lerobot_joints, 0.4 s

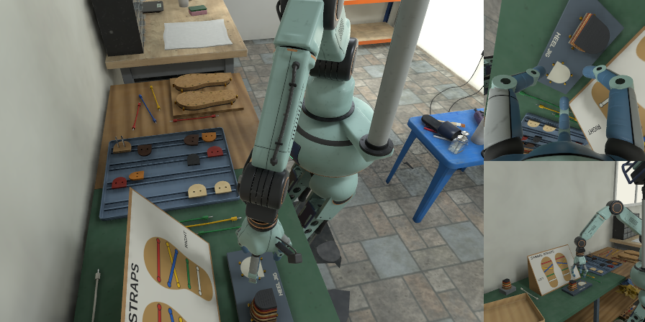R joints -52 41 95 -6 40 56, 324 428 111, 0 1 -100, 100 0 0, 66, tips 0 -41 147, 36 21 147, -36 21 147. Torso joints 311. Base. Camera 460 800 797, -18 -70 -69, -97 24 0
{"j1.pos": -52.0, "j2.pos": 41.3, "j3.pos": 95.2, "j4.pos": -5.9, "j5.pos": 40.2, "j6.pos": 56.4, "grip.pos": 47, "thumb_x.pos": 0.0, "thumb_y.pos": -41.2, "thumb_z.pos": 146.8, "index_x.pos": 35.6, "index_y.pos": 20.6, "index_z.pos": 147.1, "middle_x.pos": -35.7, "middle_y.pos": 20.5, "middle_z.pos": 146.8, "t1.pos": 311.1, "forward.pos": 0.0, "left.pos": 0.0, "turn_left.pos": 0.0}

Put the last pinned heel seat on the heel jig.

{"j1.pos": -42.3, "j2.pos": 35.1, "j3.pos": 107.4, "j4.pos": -5.8, "j5.pos": 33.7, "j6.pos": 43.9, "grip.pos": 47, "thumb_x.pos": 0.0, "thumb_y.pos": -41.4, "thumb_z.pos": 146.8, "index_x.pos": 35.9, "index_y.pos": 20.6, "index_z.pos": 147.0, "middle_x.pos": -36.0, "middle_y.pos": 20.5, "middle_z.pos": 147.3, "t1.pos": 311.1, "forward.pos": -0.1, "left.pos": 0.0, "turn_left.pos": 0.0}
